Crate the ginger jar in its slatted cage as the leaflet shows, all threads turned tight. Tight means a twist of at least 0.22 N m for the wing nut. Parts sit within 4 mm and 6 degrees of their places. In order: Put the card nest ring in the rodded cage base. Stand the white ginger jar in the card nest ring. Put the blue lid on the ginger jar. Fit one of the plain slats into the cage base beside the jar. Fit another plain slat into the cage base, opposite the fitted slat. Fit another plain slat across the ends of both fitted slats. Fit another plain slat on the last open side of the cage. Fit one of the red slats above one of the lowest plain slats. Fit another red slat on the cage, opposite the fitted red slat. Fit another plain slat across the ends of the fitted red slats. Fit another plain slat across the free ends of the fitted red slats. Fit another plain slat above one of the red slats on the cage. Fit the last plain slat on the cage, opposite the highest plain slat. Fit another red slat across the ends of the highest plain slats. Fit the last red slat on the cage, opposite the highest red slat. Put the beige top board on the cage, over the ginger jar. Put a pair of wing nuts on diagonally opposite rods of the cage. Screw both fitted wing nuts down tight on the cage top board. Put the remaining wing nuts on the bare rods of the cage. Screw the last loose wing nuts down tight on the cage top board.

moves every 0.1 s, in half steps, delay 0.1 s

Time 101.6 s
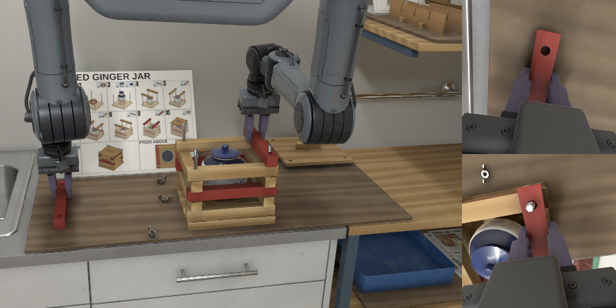C522 R519627584496598517597500524025e545579488 L397665569496599516597500524025e429579480

hold
R500494500 L502496501
R500470500 L502476501
R504446502 L504452500
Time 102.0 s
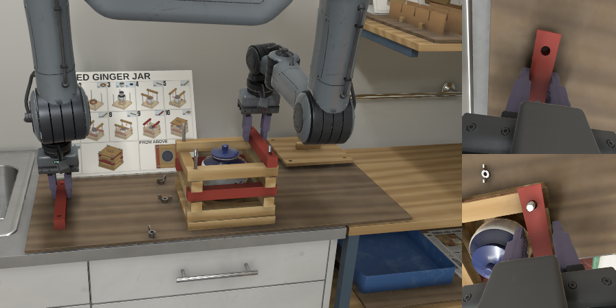C522 R519626584496598517597500524036e545579488 L397665569496599516597500524025e429579480

R520450504 L527434501
R543470509 L555428502
R571508511 L580432502
R588542508 L591436503
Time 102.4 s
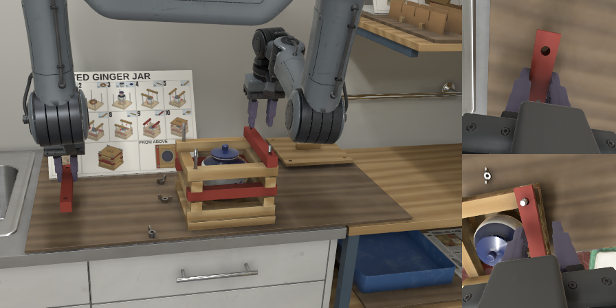C522 R524617585496598517597500524036e541578489 L403651569496599517597500524025e429579474

R596560506 L596436503
R591562507 L596438503
R569550507 L595438505
R547532505 L595438505
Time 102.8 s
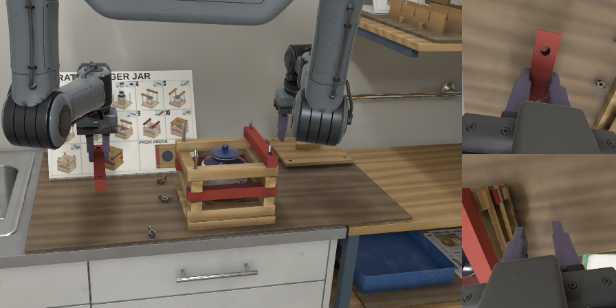C522 R544628587495599516597500524036e543579489 L424637569496598517597500524025e420578471

R526516502 L594438502
L594438502
L591440503
L584444504
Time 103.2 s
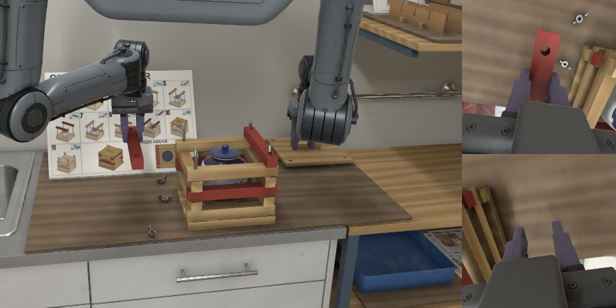C522 R551633588496598517597500524036e545578489 L443625569496599517597500524025e408578482

L565456505
L546468504
L523482503
L508494502
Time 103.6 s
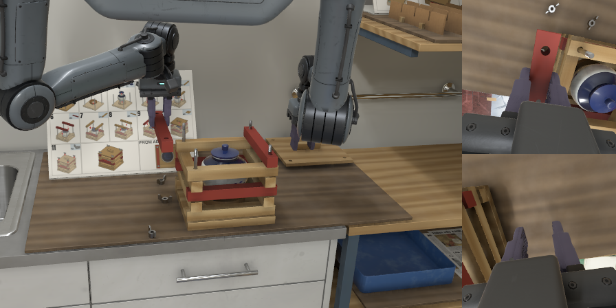C522 R551633588496598517597500524036e545579489 L461614570496599516597500524025e407577494

hold
hold
L521500507
L544500512
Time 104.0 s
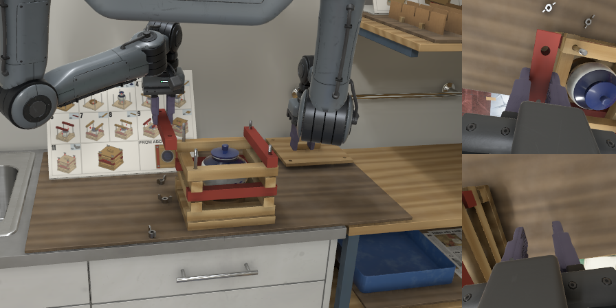C522 R551633587496598517597500524036e545579489 L462613570496599516597500524025e408577495

L555500516
L553502515
L542506511
L526510507
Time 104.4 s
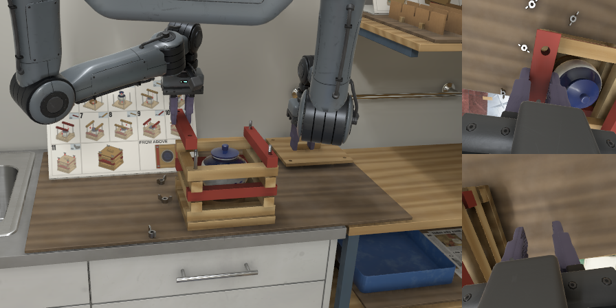C522 R551633587496598517597500524036e545579489 L474613573496599516597500524025e414576501

L511514501
L504514500
L500510500
hold
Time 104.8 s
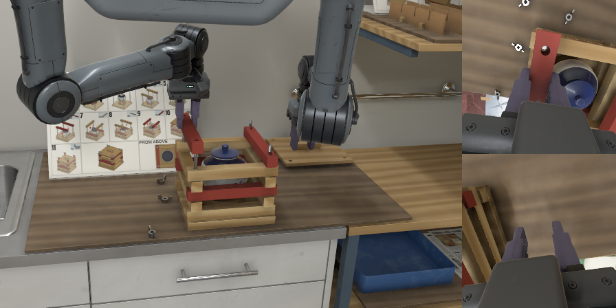C522 R551633587496598517597500524036e545579489 L476616574496599516597500524025e417576502

hold
hold
R515504506500514500509 L500524500
R531508510500530500500 L500548500
R548512512500546500500 L501550498
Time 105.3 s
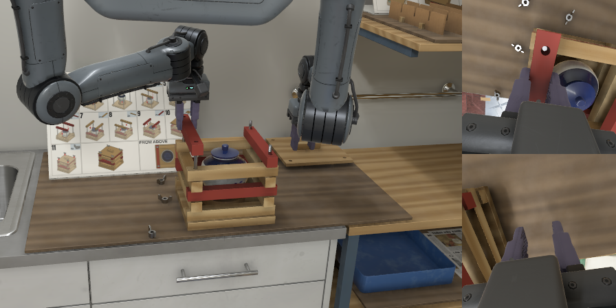C522 R551633588496598517598500522036e546578490 L476617574496599517597500524025e418577501

R558516515500558500500 L500536500502502501511
R565518518500564500500 L500520500
R567516519500566500500 L500506500500500500500
R566516517501566498500
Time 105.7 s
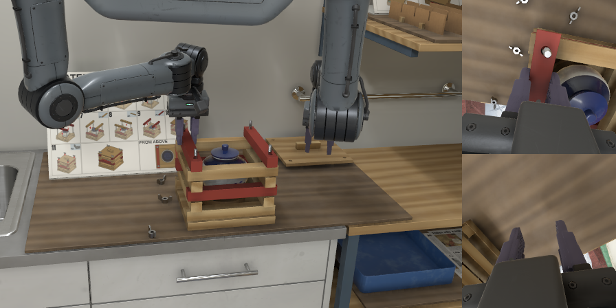C522 R564636591503599517598500478045e552578493 L476627574496598517597500523025e419577498

R566518517501566498500
R566518517500564500500
R566516517500564500500
R564516516501566498500e525484543
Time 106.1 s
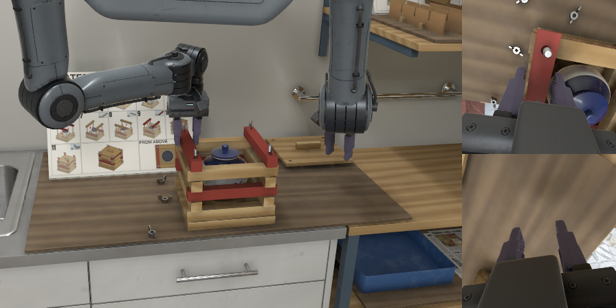C522 R579641595511599513574500433045e556576500 L476627574496598517597500524036e419578498

R564518516501566498500 L500494500
R564516516500562500500 L502470501
R556514514500558500500 L499444502500500500494
R544510512500546500500 L500440500
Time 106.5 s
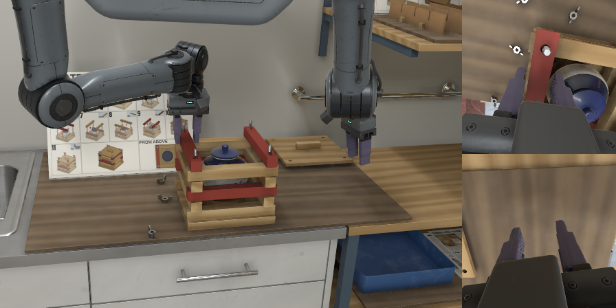C522 R592644598516599507538500407045e561572511 L476626573496599517597500524036e419577499

R530508507500532500500 L501450498
R516504504501516498500 L500456500
L499460502
L500478500
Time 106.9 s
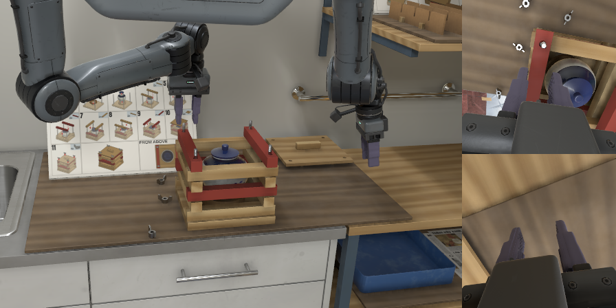C522 R601646600517599502507500400045e562568518 L476612574496598517597500524030e416576504

hold
L501500498
hold
B501501500
B508503504
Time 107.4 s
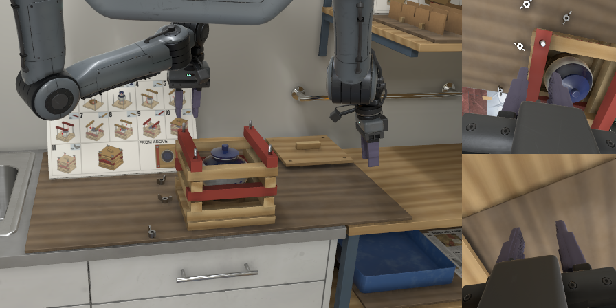C522 R601646600517598502507500400045e562568518 L476609574496598517597500524030e416576505

L499500502 B521505511
B535508519
B546511525
R498500503 B552512529
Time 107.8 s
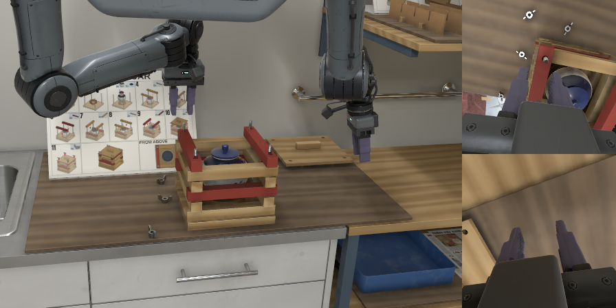C522 R595646612517598502510500401045e559568529 L471609582495598517596500527030e413576511

B555512530
B554511529
B548510526
B537508520
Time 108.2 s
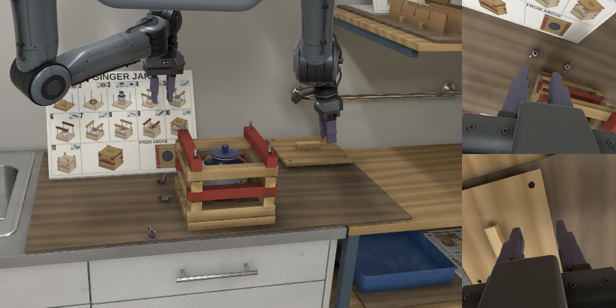C522 R578646642517598504518501402045e548568560 L457609602494598516594500534030e404576529

B524505513
B510502506
hold
hold
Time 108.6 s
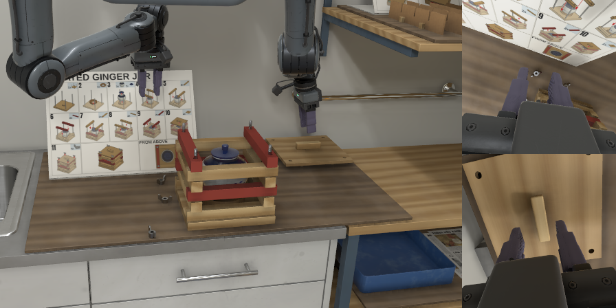C522 R565646663517598505523500403045e542568574 L447609615493598516592500539030e400576537

hold
hold
hold
hold
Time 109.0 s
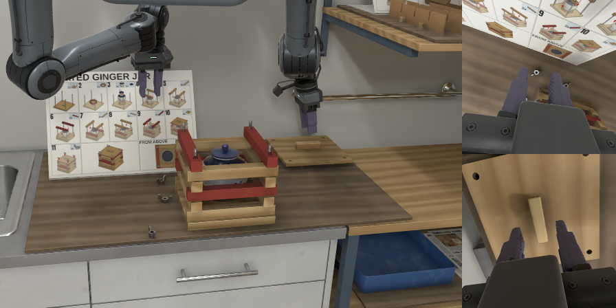C522 R566646661517598505523500403045e542568574 L448609614493598516592500539030e400576536

R503520502
R505542504
R503550502
R503550502
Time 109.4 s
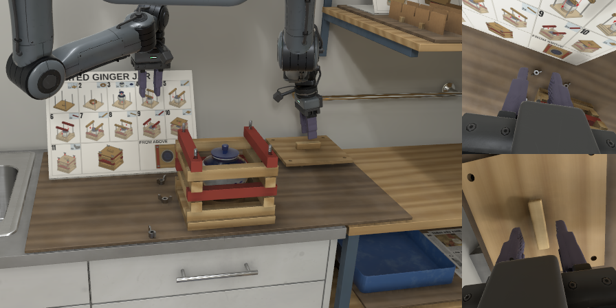C522 R567653662517598504523500403045e541567576 L448609614493598516592500539030e400576536

R502544501
R500532500
R500518500
hold
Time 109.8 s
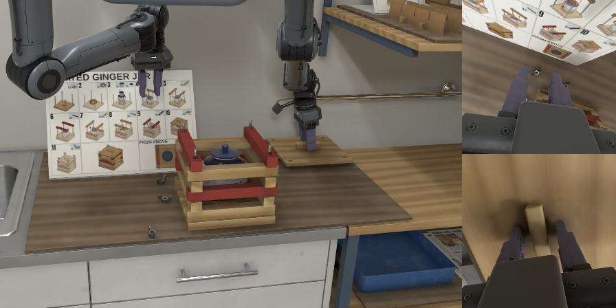C522 R567661662517598504523500403045e541562583 L447609614493598516592500539030e400576537

hold
R501500498500500500460
R501500498500500500460
R500500500500500500460
